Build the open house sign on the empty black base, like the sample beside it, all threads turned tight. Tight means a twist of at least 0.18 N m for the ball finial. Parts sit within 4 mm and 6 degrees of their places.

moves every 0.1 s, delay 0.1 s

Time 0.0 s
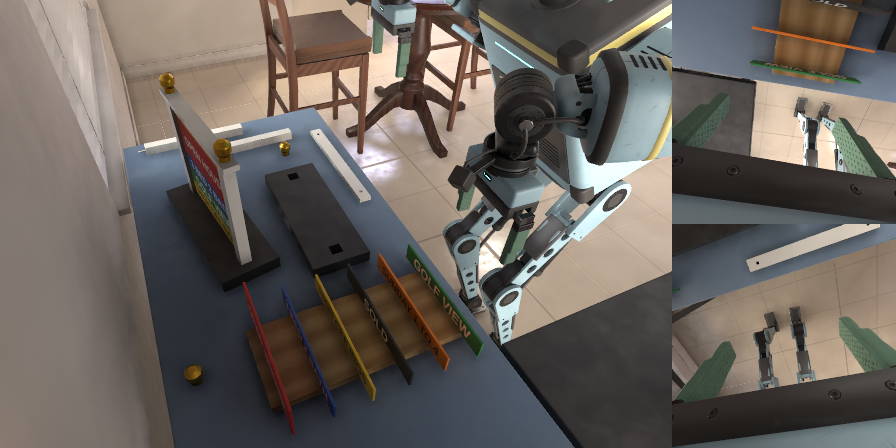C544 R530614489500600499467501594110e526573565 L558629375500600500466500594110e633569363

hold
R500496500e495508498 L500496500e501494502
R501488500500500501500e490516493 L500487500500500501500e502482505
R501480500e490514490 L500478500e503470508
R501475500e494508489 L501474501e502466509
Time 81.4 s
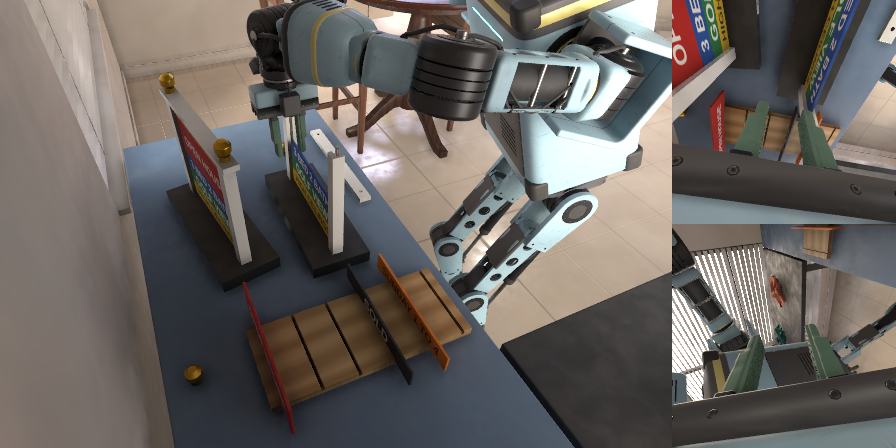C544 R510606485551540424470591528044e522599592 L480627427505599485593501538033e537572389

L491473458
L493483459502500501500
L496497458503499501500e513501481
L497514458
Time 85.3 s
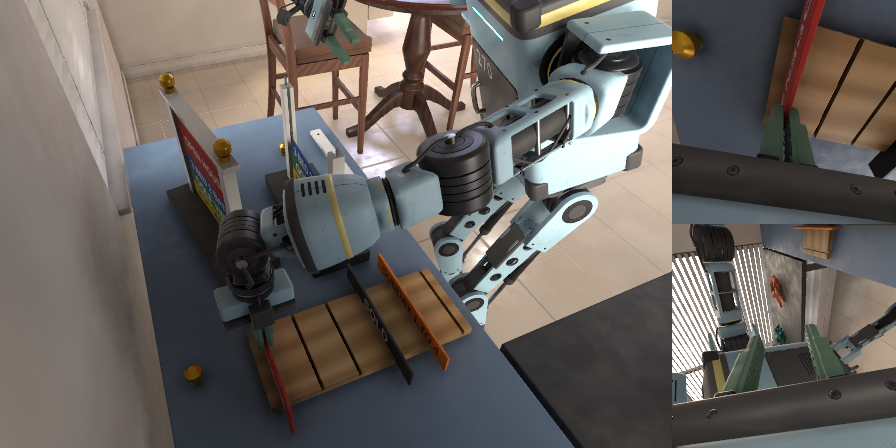C544 R510606485551540424470591528044e522599592 L470670354505599489592500538004e542601377

L502464516e508475489
L507462524
L512465531
L514465534
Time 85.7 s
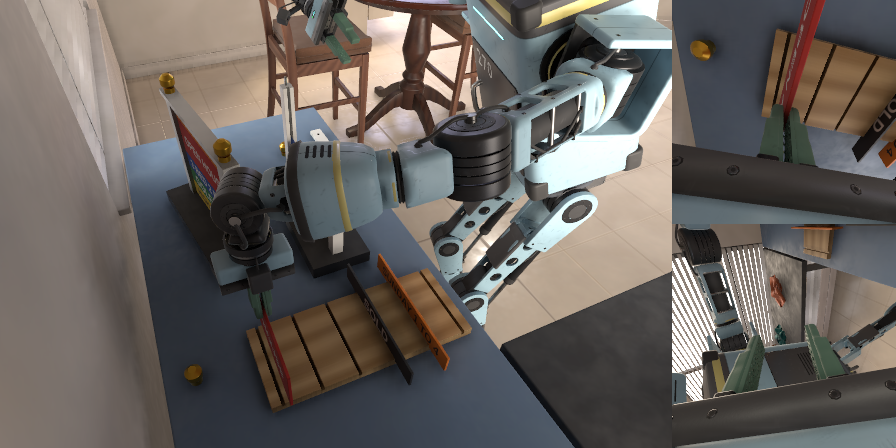C544 R510606485551540424470591528044e522598592 L472655361504599488593500538004e546590372

L515464535
L515464535e510478494
L515464535e508478497
L515465536e507480499
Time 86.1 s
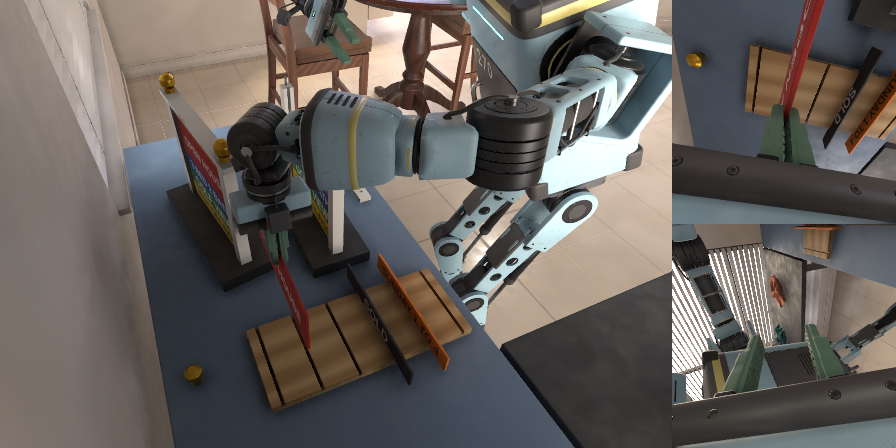C544 R510606485551540424470591528044e522599592 L479640376504599488593501538004e552580366

L515465536
L512465537
L509468538
L503470541
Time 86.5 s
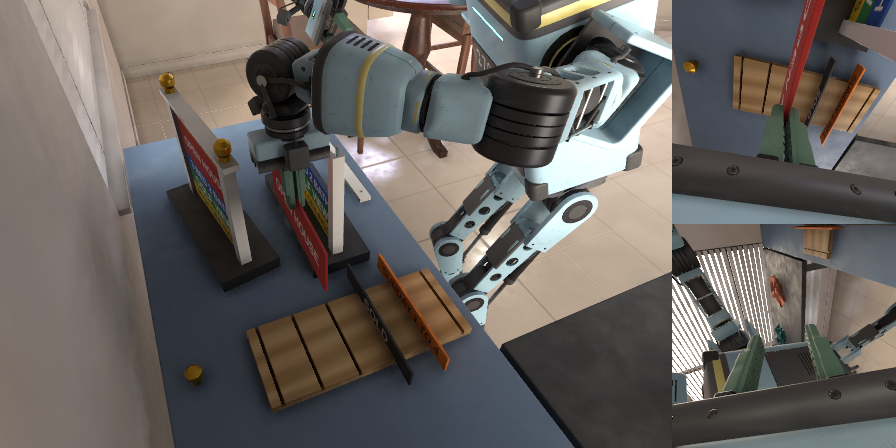C544 R510606485551540424470591528044e522599592 L485624392504599488593501538004e554572367

L498472543e486484521
L495473544500499500500e484482527
L494474545e484483529
L495475545e483486531
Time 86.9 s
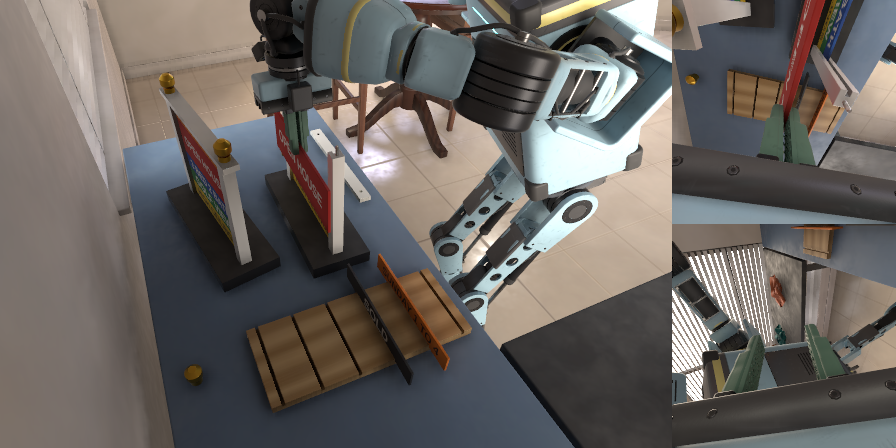C544 R510606485551540424470591528044e522599592 L486611410505599487592501538004e548565376

L498476545e486485531
L502479546
L505480546
L507483545501500500500
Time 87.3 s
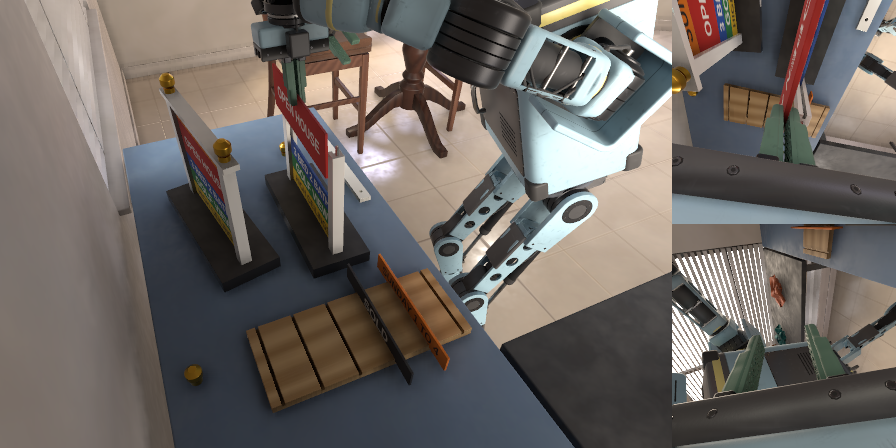C544 R509606485551540424470591528044e522599592 L485601430505599487592501539004e542559389

L507488540
L505500529e495496517
L502511516e497501507
L501515506e498504500
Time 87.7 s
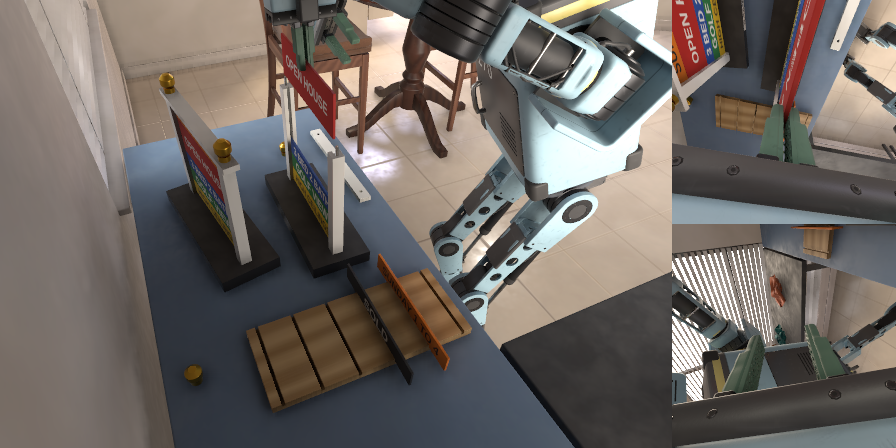C544 R510606486551540424470591528044e522599592 L488597448504599487592501539004e539556400

L501513501
L500508499
L500503500
hold
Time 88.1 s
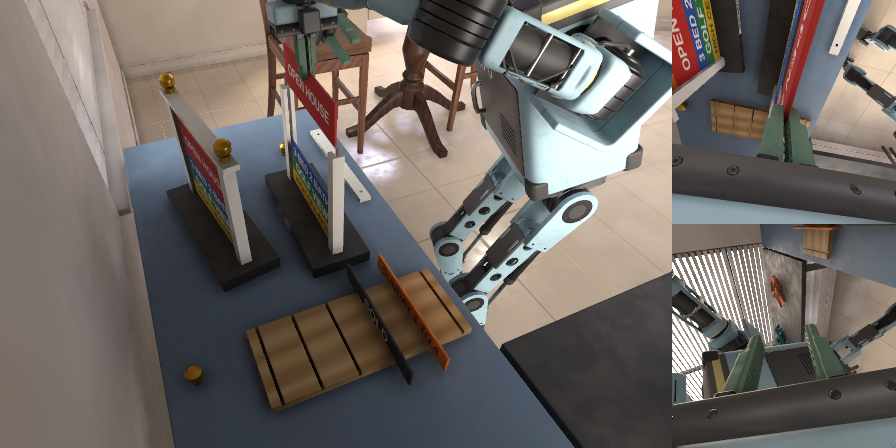C544 R510606485551540424470591528044e522599592 L489602449505599488592501539004e538557400

hold
L500500499
L500501499
L499503500
L499505500
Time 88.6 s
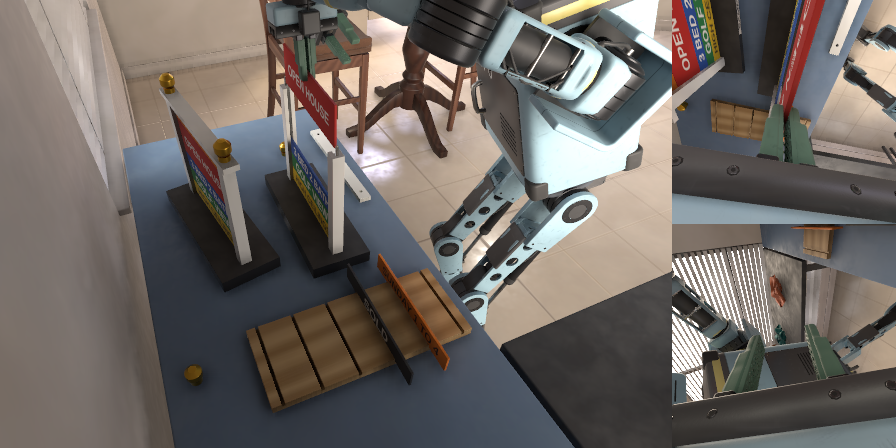C544 R510606485551540424470591528044e522599592 L489602449504599488592501539004e538558399

L500507500
L500509500
L500508500
L500506500
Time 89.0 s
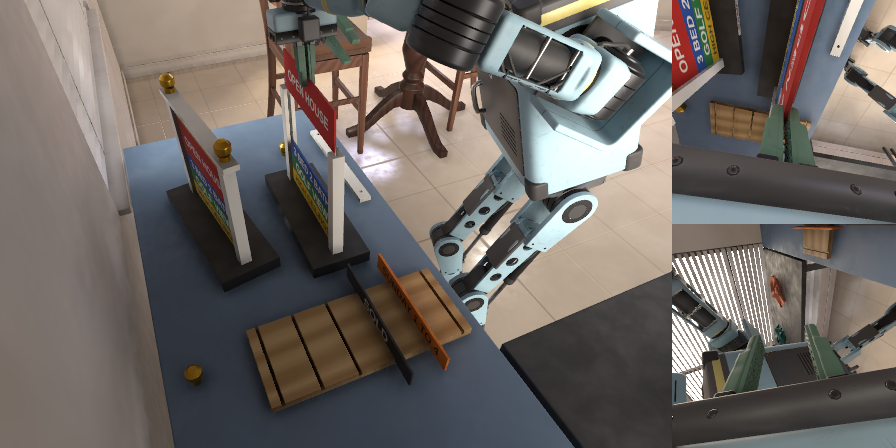C544 R510606485551540424470591528044e522599592 L488605449504599488592501539004e538559399

hold
hold
hold
L500507500
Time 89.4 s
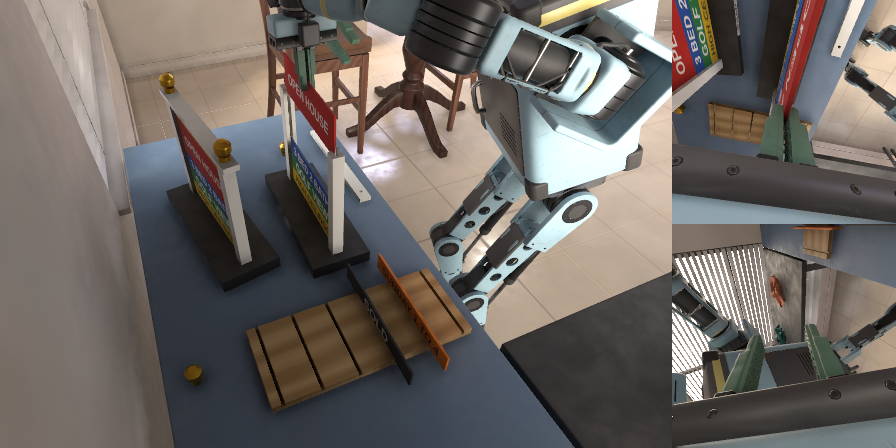C544 R510606485551540424470591528044e522599592 L488607449504599488592501539004e537560399

L500517500
L500529500
L500537500e495514497
L500541500e496515496
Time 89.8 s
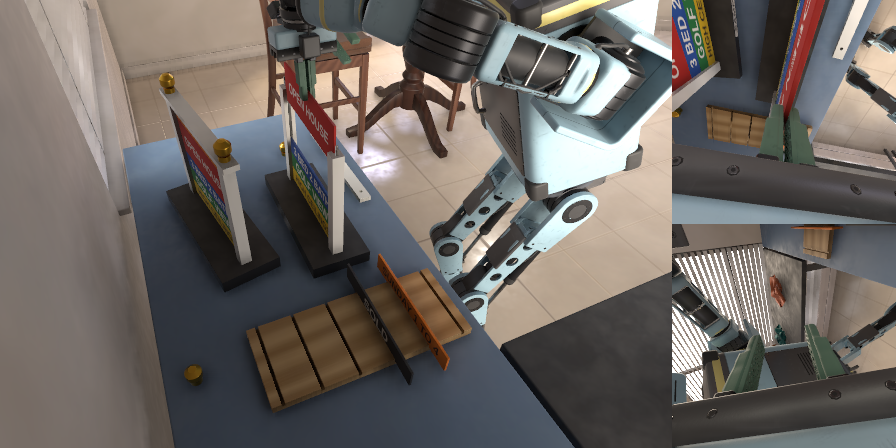C544 R510606485551540424470591528044e522599592 L488614449504599488592501539004e536563397

L501541500e496516496
L501536500
L500528499
L500518500
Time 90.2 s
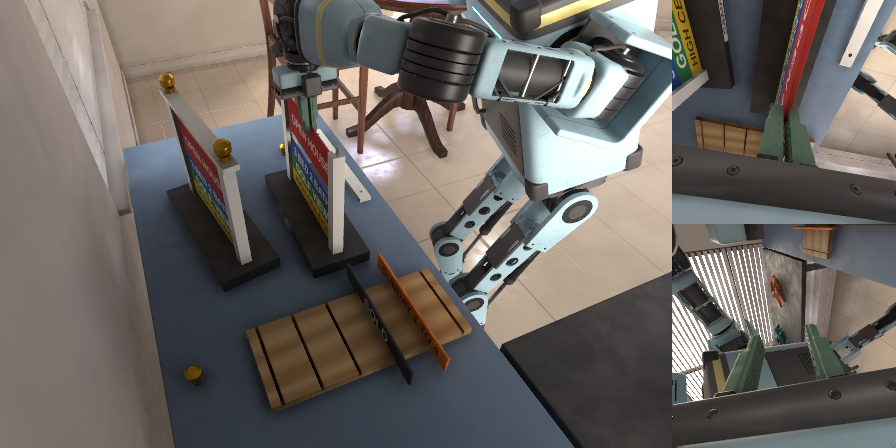C544 R510606485551540424470591528044e522599592 L488632449504599488592501539004e534570396

L500509500
L500504500
hold
hold
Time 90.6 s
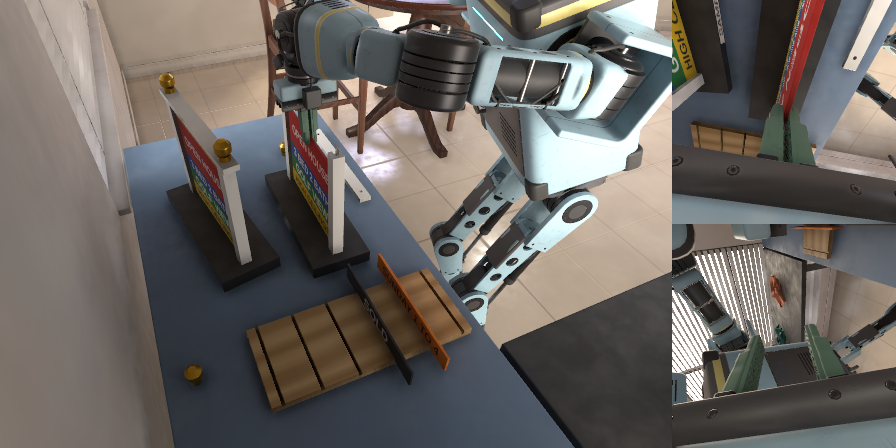C544 R510606485551540424470591528044e522599592 L488637449504599487592501539004e534573396

hold
L500502500500500500529
hold
hold
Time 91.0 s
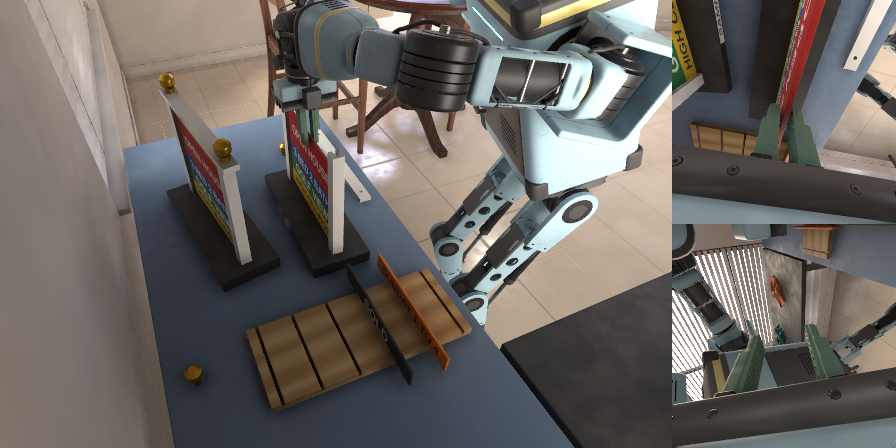C544 R510606485551540424470591528044e522599592 L488637449505599487592501539018e534573396

hold
hold
hold
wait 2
L500491501
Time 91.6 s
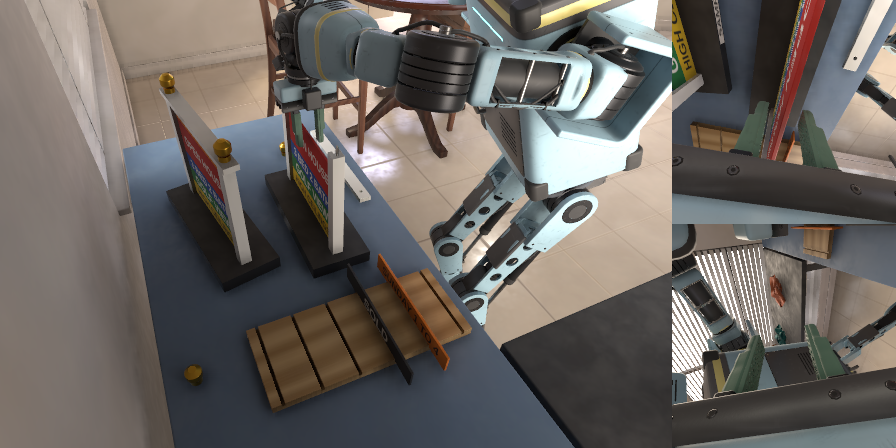C544 R510606485551540424470591528044e522599592 L488637449504599487592501539033e534573396

L501482500
L506474495499500500500
L512469488
L520472478e518482476
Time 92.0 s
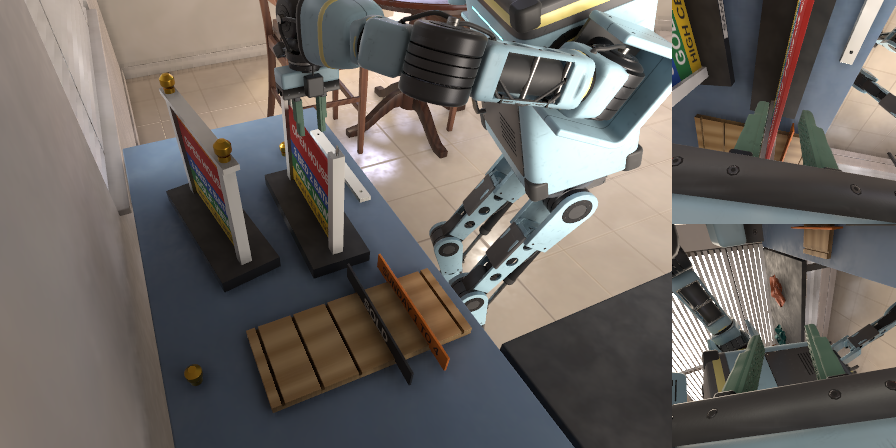C544 R510606485551540424470591528044e522599592 L490628447504599486592501539033e535570395

L528478469e524484466
L532481465501500500500e529490461
L533482464e532494460
L531485465e531498464
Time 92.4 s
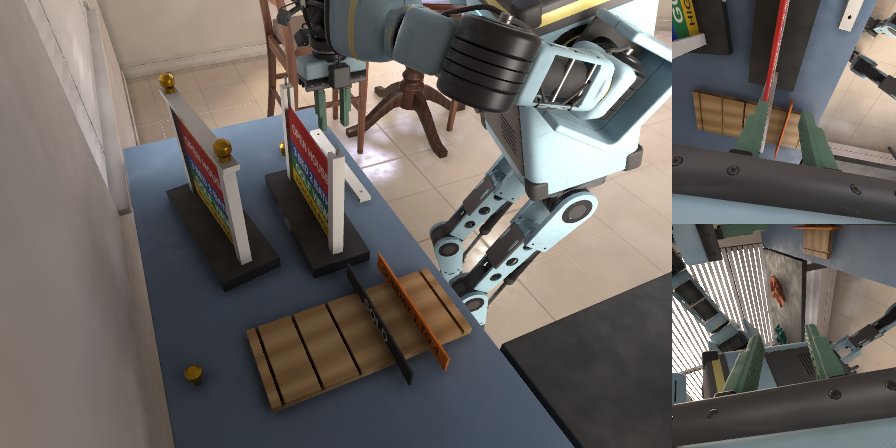C544 R510606485551540424470591528044e522599592 L502618434504599487592502539033e545564381

L530492465e530503467
L526503467501500500500e530507469
L522519468e528513471
L519530470
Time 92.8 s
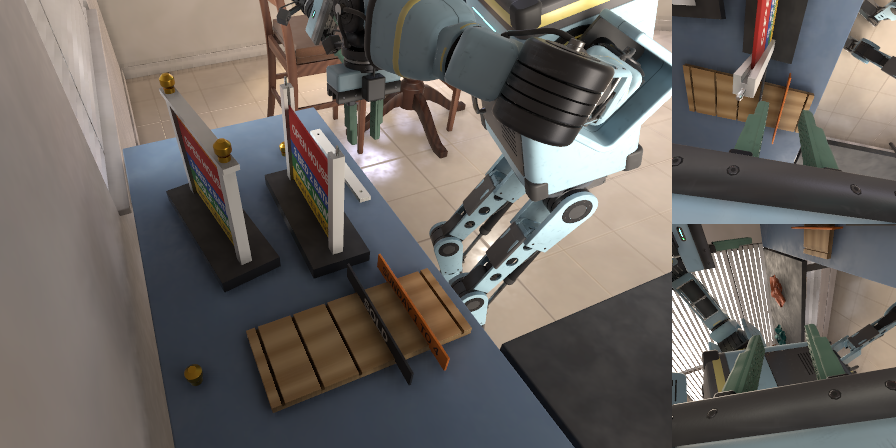C544 R510606485551540424470591528044e522599592 L515618418504599489592501539033e559565365

L517536471
L517539470
L517539470501500500500
L517539471
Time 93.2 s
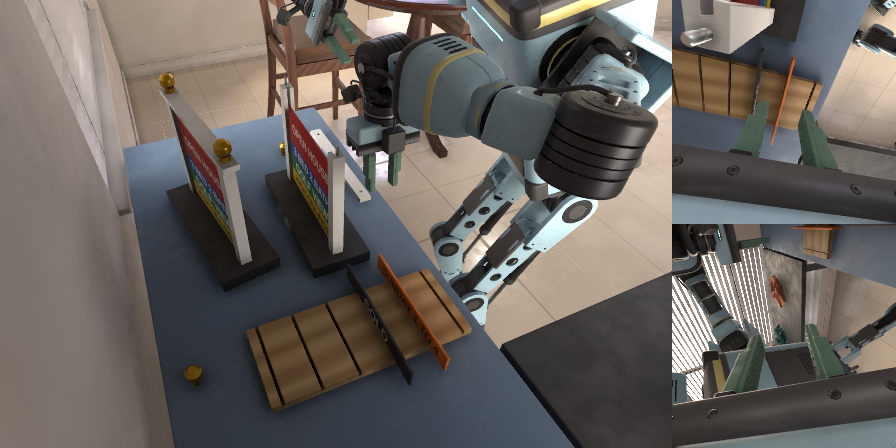C544 R510606485551540424470591528044e522599592 L522634405504599489592501539033e570574355

L517539471e529520484
L517539470e529518487
L517538470e532518487
L517538471501500500500e530517490
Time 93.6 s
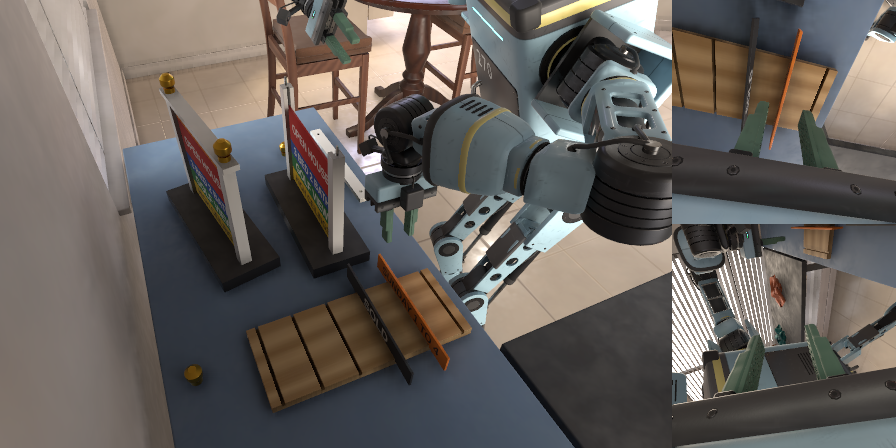C544 R510606485551540424470591528044e522599592 L530651392504599490592500539033e583584347

L516538472
L512536478
L508531485
L504518493
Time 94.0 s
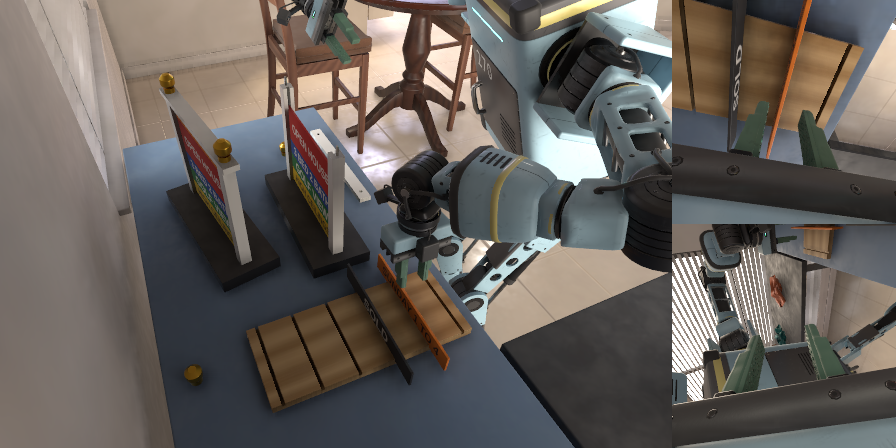C544 R510606485551540424470591528044e522599592 L536667381504600492592500539033e594591344

L502505498
hold
L500500500
L499501500
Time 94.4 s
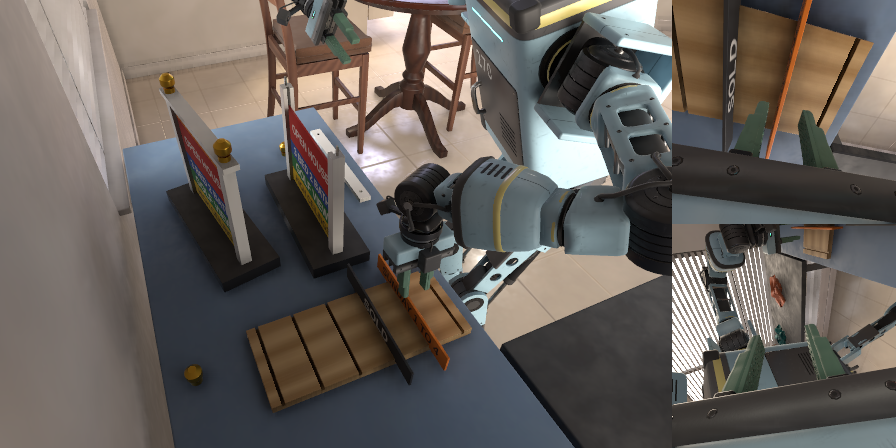C544 R510606485551540424470591528044e522599592 L536670380504600492592500539033e595592343

L499506500
L500512500
L500520500
L500525500
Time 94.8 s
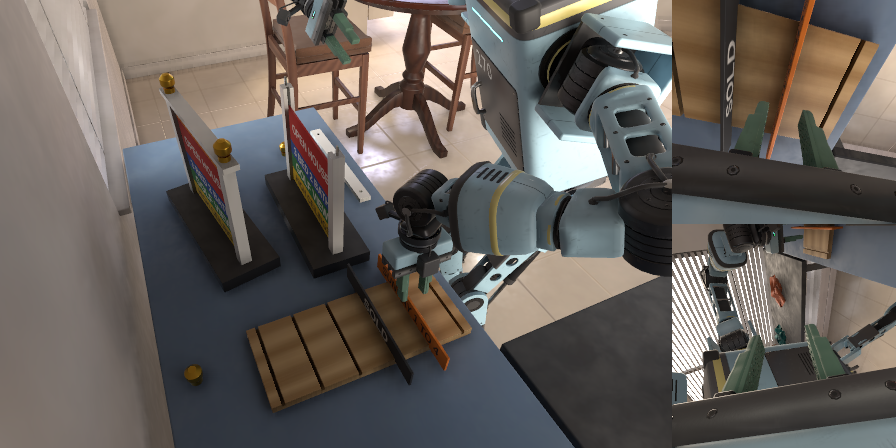C544 R510606485551540424470591528044e522599592 L536674380504600492592500539033e594593344

L500522500
L500515500
L500507500500501501500
hold
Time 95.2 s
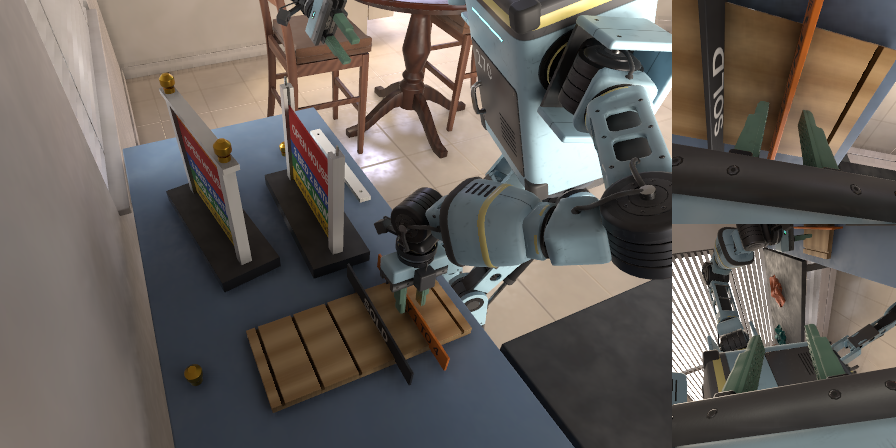C544 R510606485551540424470591528044e522599592 L536683380504600492592500538033e591595344

hold
L500500500500500500467
hold
hold
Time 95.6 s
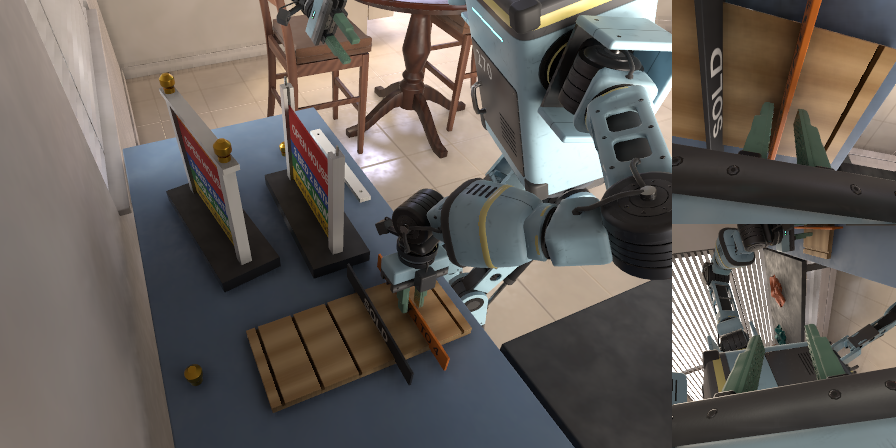C544 R510606485551540424470591528044e522599592 L536683380503600492593500538016e591595344

hold
hold
hold
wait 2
L500491501
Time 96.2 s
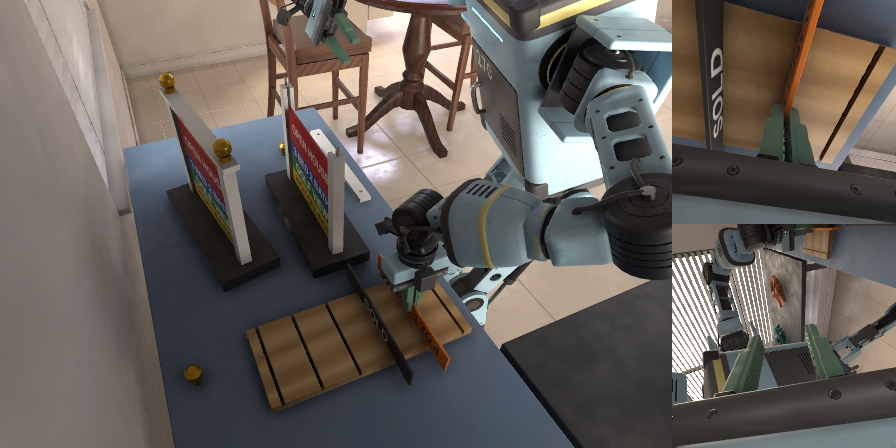C544 R510606485551540424470591528044e522599592 L536683380503600492592500538004e591595344

L499481503
L496470508e500489500
L493461514e496488501
L489459522e487487503
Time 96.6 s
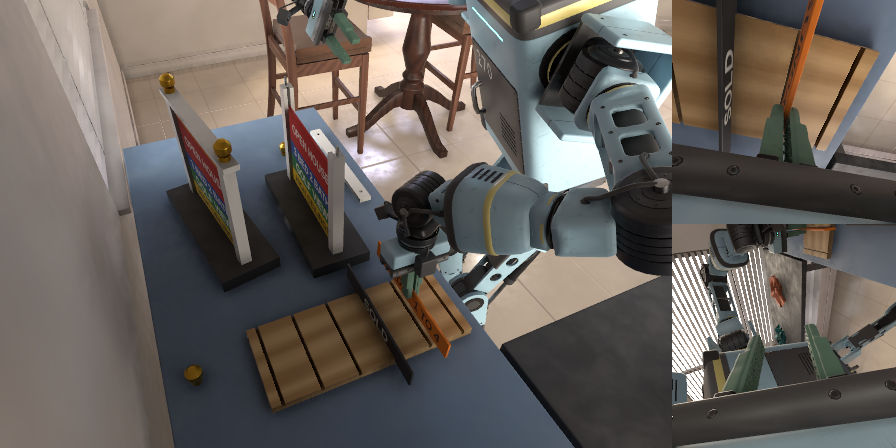C544 R510606485551540424470591528044e522599592 L535673383503600492593501538004e592593344

L486460528
L485460530
L485461531
L485461530
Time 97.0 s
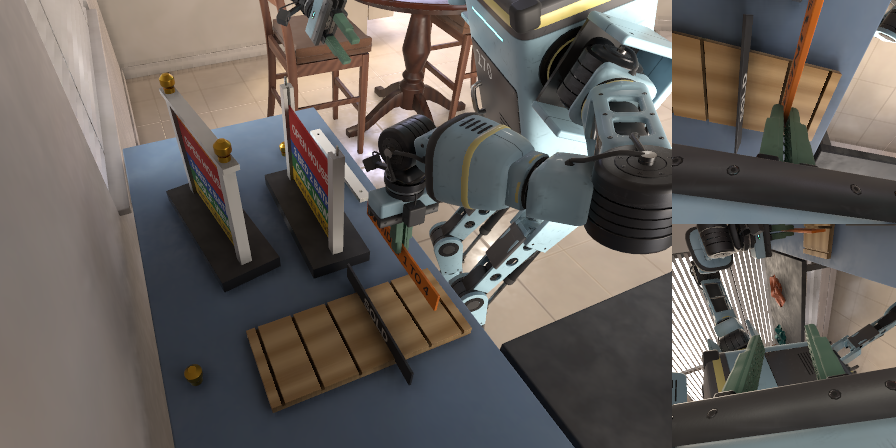C544 R510606485551540424470591528044e522599592 L529655395503600491593501538004e584587346

L484460530
L484461530e472477517
L484462532e472476519
L482465533e471477522
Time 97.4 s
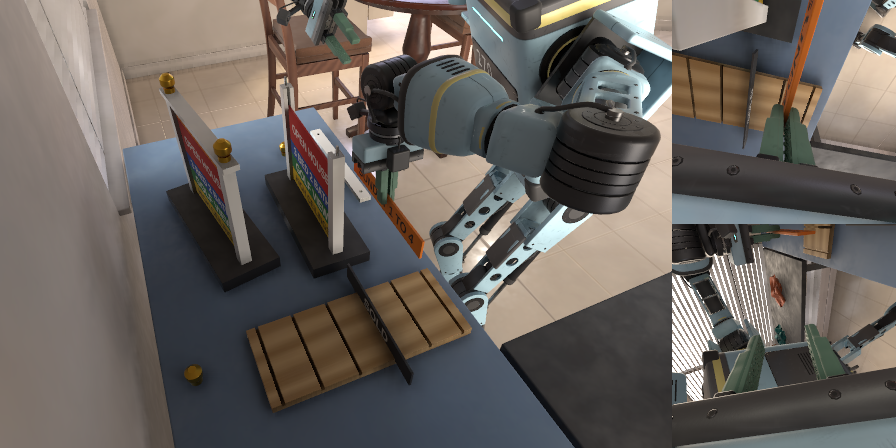C544 R510606485551540424470591528044e522599592 L523637408503600491593501538004e572578353

L480468534e470479526
L477470536500500500500e471479528
L476473536e470482532
L475474536e472485533
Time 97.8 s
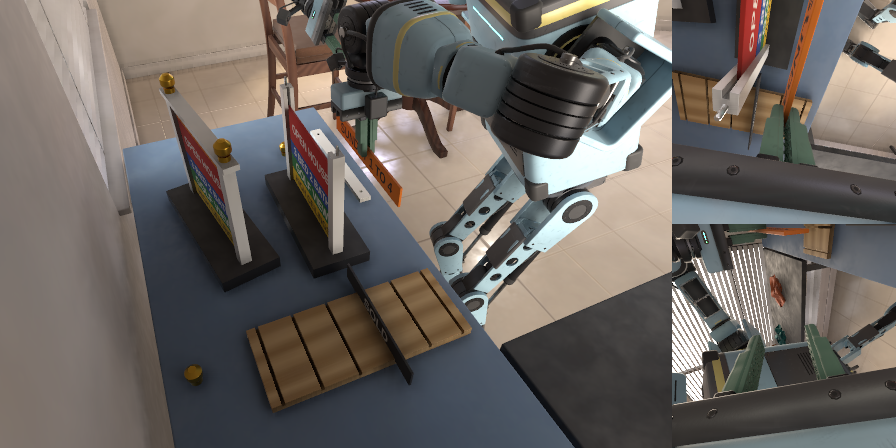C544 R510606485551540424470591528044e522599592 L514623424503599490593501538004e559568364

L473475535e474484536
L468476533
L465478530
L466483527500499500500
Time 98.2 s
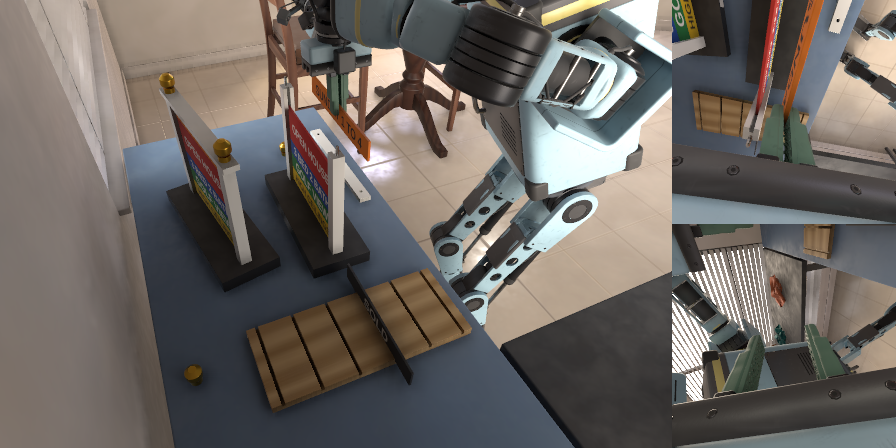C544 R510606485551540424470591528044e522598592 L501612439504599490592500538004e547561380

L468487524
L477499517
L487511509
L494515503
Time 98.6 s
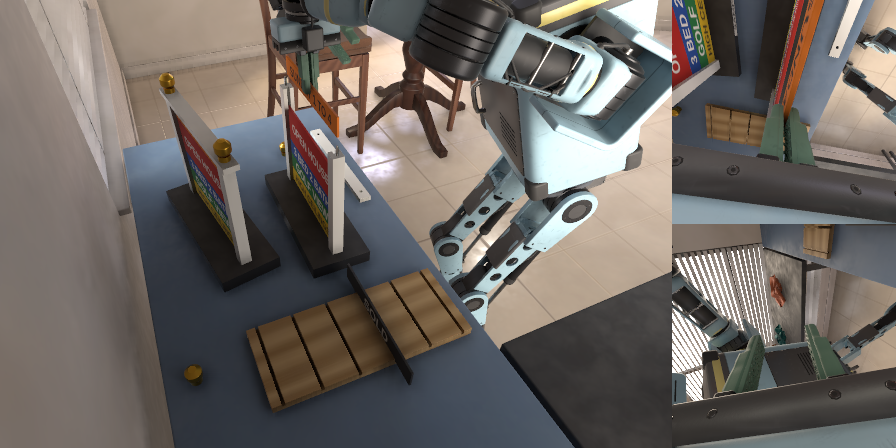C544 R510606486551540424470591528044e522599592 L489609448504599490592500539004e538560395

L498513500
L500508500e500501498
L501503500e501498499
hold
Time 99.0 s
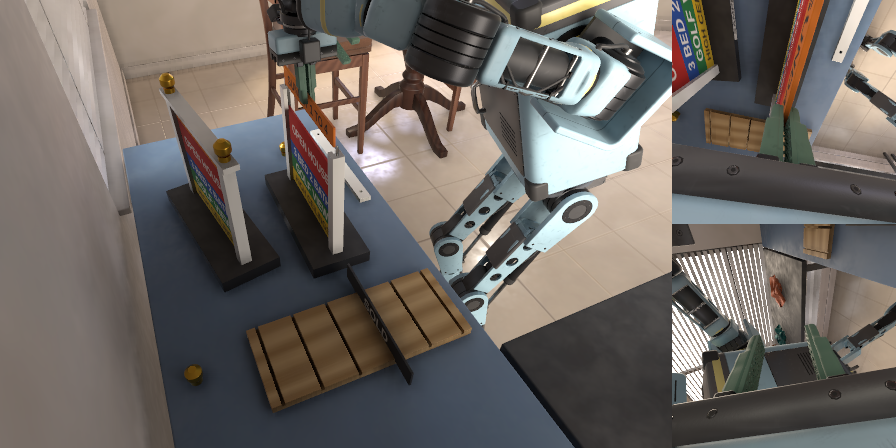C544 R510606485551540424470591528044e522599592 L488614449504599490592501539004e537563396

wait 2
L500501500
L501503500501500500500
L501505500
L500507499
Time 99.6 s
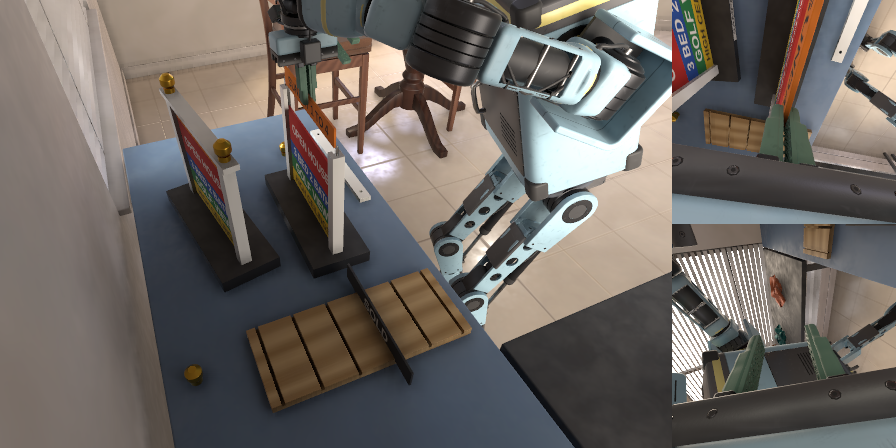C544 R510606485551540424470591528044e522599592 L489614449504600491592500539004e537563396

L500509500
L500508500
L500505500
hold
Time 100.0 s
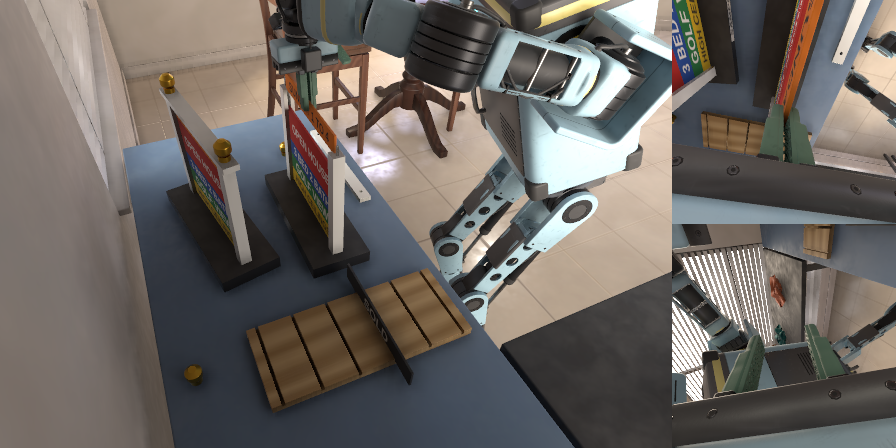C544 R510606485551540424470591528044e522599592 L489618449504600491592500539004e537565395

L500501500
hold
hold
L500509500
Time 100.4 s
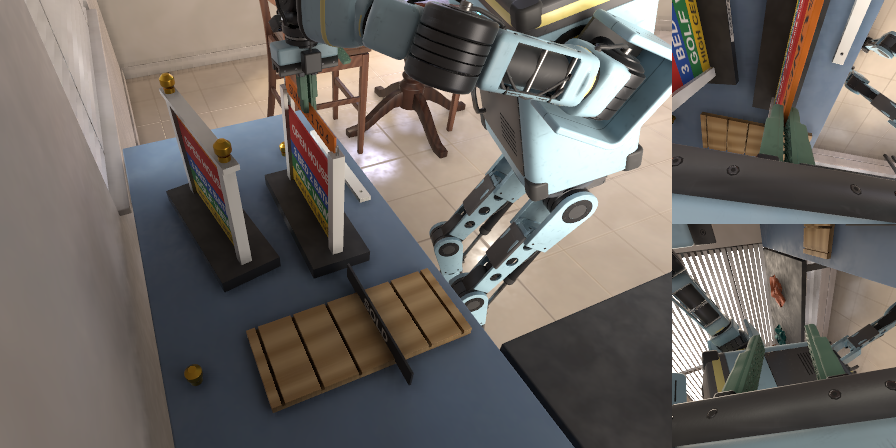C544 R510606485551540424470591528044e522599592 L489618449504600491592500539004e537565395

L500517500
L500518500
L500515500
L500511500e500502499
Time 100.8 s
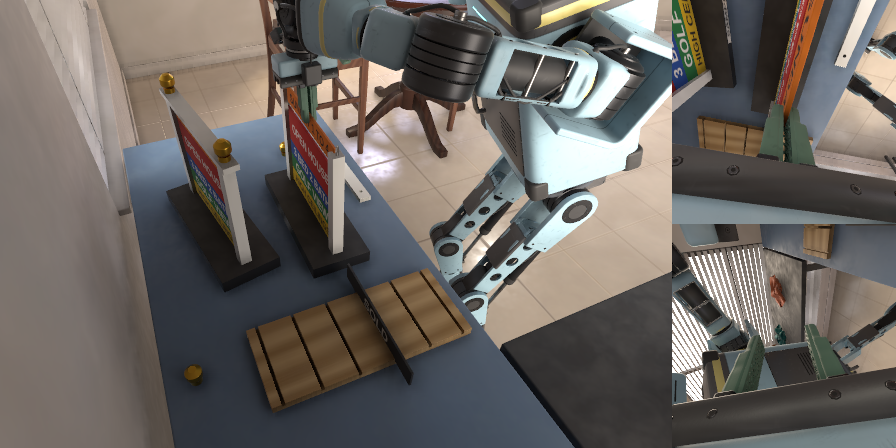C544 R510606485551540424470591528044e522599592 L489625449504600491592500539004e536568394

L500506500
hold
L500502500
hold
L500502500
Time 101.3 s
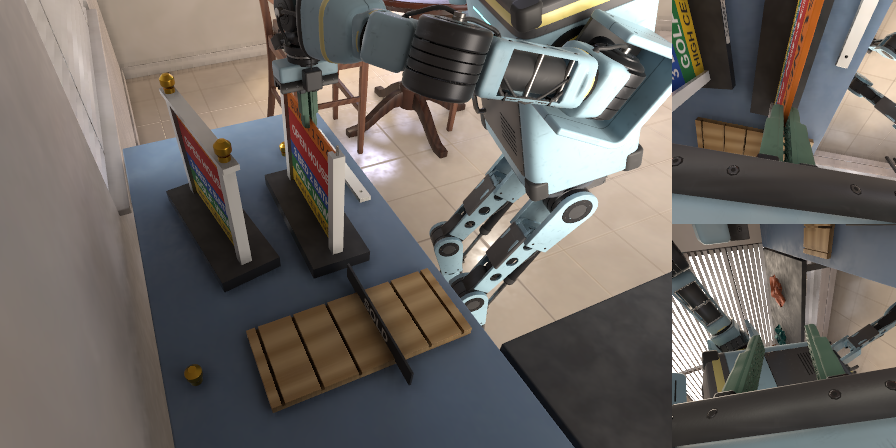C544 R510606485551540424470591528044e522599592 L489627449504600491592500539004e536568394

L500502500500501500529
hold
hold
hold
hold
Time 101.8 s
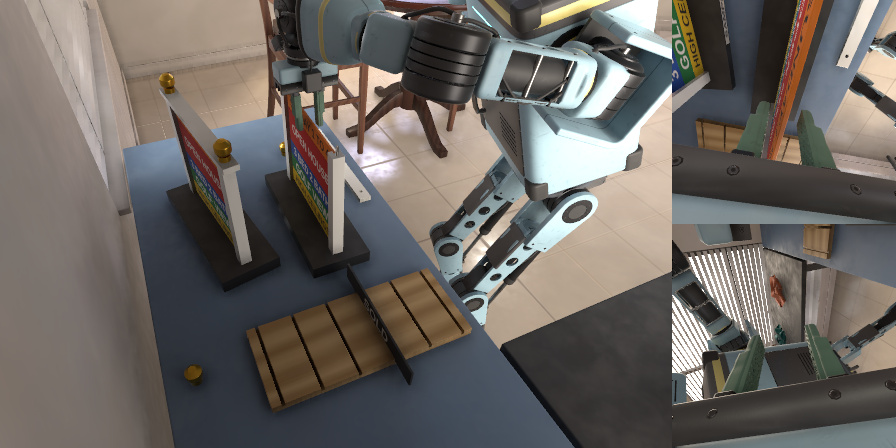C544 R510606485551540424470591528044e522599592 L489627449504600491592500538033e536569394

hold
R500503500503502499508 L500492500
R499507501507503498500 L500484500
R499511502511505496500 L502474496499499500500
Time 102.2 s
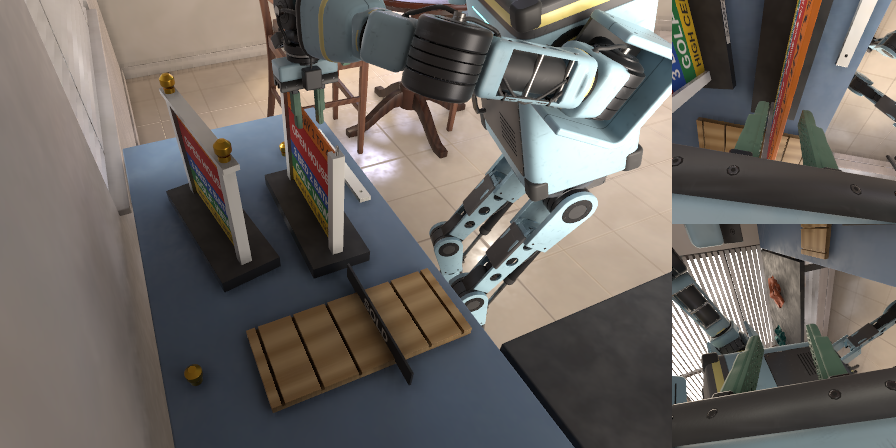C544 R509607485550542424472591531052e522598592 L489625449503600491592500538033e536568394

R500515502514507495500 L504468491499497501500
R500516502515507495500 L505466480501493502500e514483484
R499516502515508495500e499492498 L507469471502491503500e520484476
R498517502514509495500e499490500 L509471465502489503500e523487472
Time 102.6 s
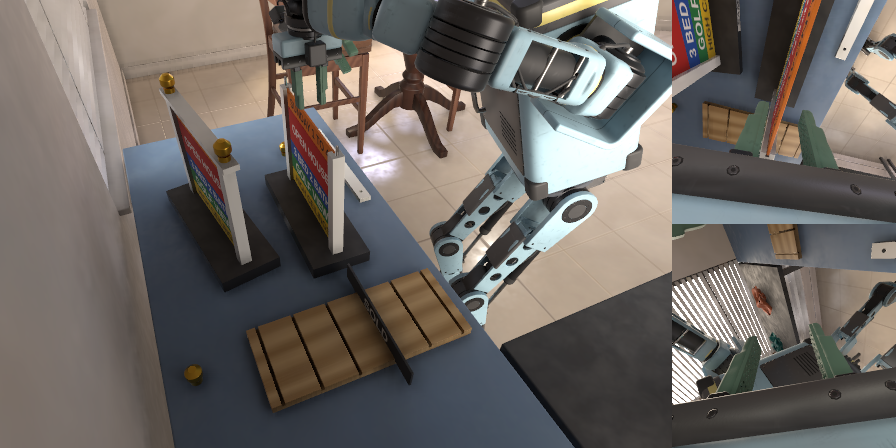C544 R509613487546553429482584552052e522594592 L490611442501600491589503545033e540562391

R499521503514509495500 L509473464503489503500e522493472
R498518505514509496500 L508469465503489504500e524493473
R498520505514510496500 L509471466503489503500e524493476
R498522505514510496500 L507479473502491502500e517495484
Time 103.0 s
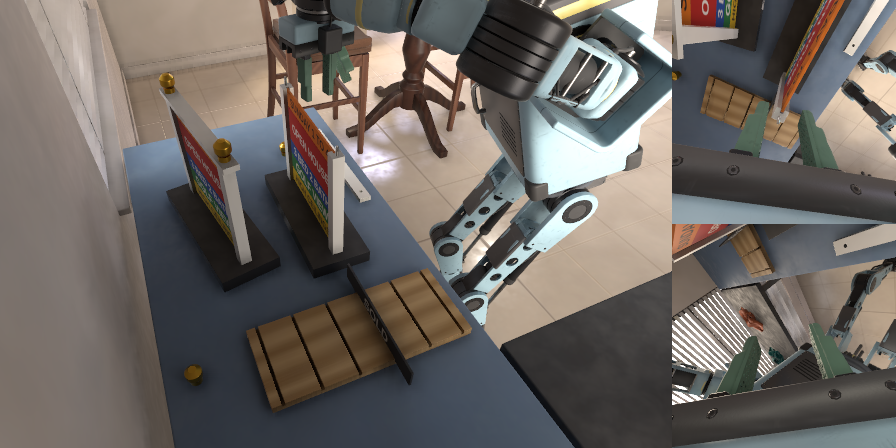C544 R508622488541565436497571570052e522590592 L494598427497600496580505559033e550558378

R498520505514510497500 L504486482501494502500e512496490
R498521506514510497500 L502493491501497501500
R498521506514511497500
R498520505513512497500
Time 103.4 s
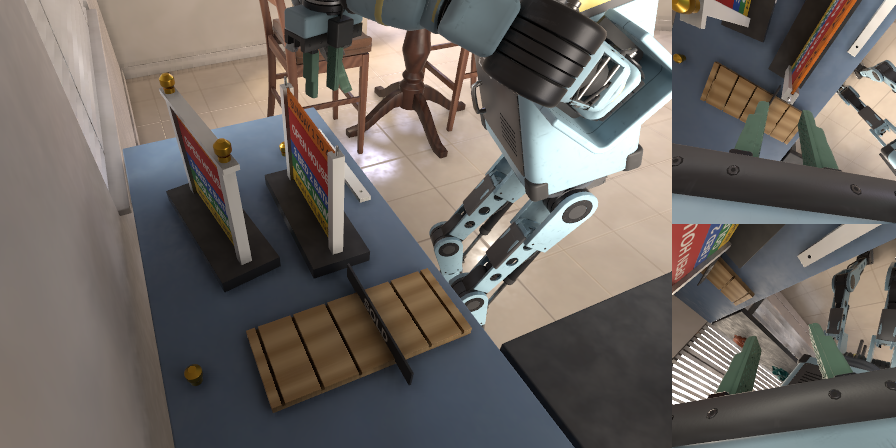C544 R508631490535575445513555583052e521587591 L496593420495600498575505566033e556556373

R498520505512512498500
R498520505512512498500
R498520505512512499500
R497520505512513499500
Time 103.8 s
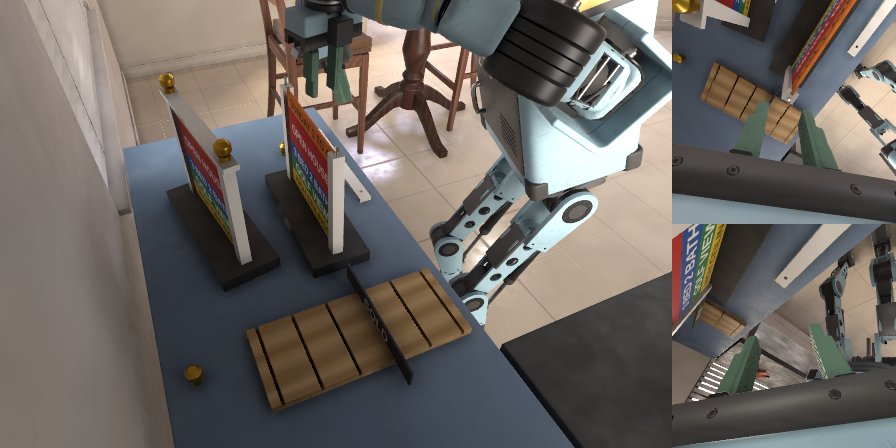C544 R507640492529584454531537587052e521584589 L496593420495600498575505565033e556556373

R497520505512513499500e497490490
R498520505512513499500e497489490
R498520506512513500500
R498520506511513501500
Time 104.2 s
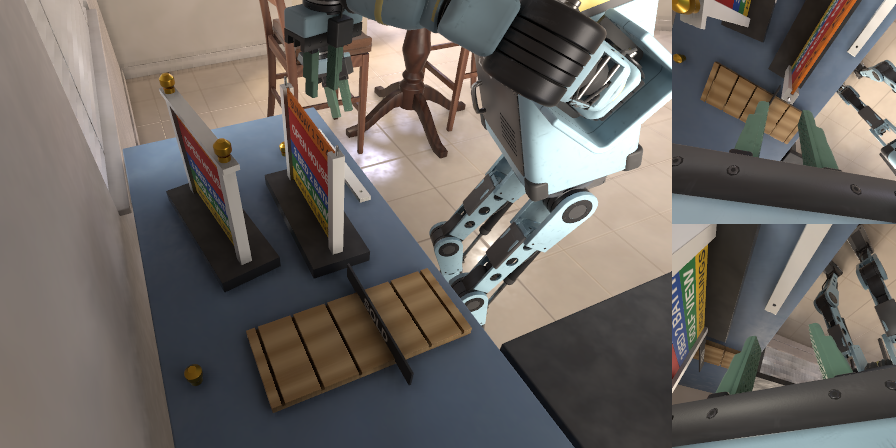C544 R506649495522591465549521585052e519580585 L496593420495600498575505565033e556556373

R497519505510514501500
R498520505510515502500
R498520506510515502500
R498519506510514502500
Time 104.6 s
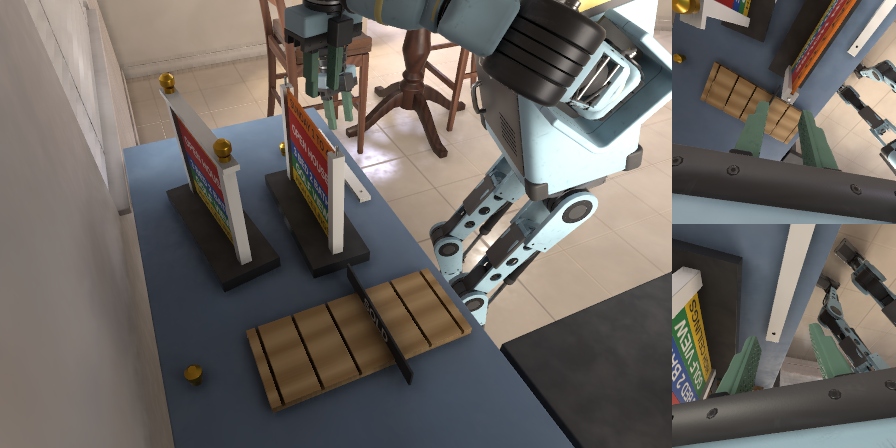C544 R505658497514596476567509574052e518578580 L496593420495600498575505565033e556556373

R497519505510514502500e496493483
R497519505510514503500
R498518506509515503500
R499518506509515504500
